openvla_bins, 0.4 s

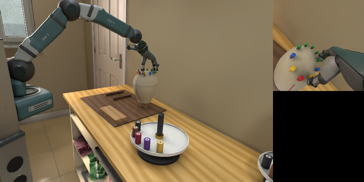R 78 -122 1138, 0 97 26, 83 -14 54, 72, tips 15 3 125, 24 89 125, 6 92 126. Camera 1308, 3 -95 -32

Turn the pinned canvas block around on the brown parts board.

131 127 132 111 100 101 153 128 128 128 128 128 128 128 128 128
